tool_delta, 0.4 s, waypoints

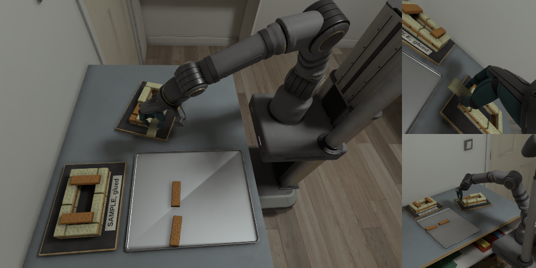R -110 530 377, -1 100 0, -99 -1 16, 11, tips 13 22 104, 13 54 105, 5 38 52. Base. Camera 631, 5 83 55, 100 -6 0

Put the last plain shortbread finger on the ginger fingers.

R433583515500500508489t501510497i501490497m500500500
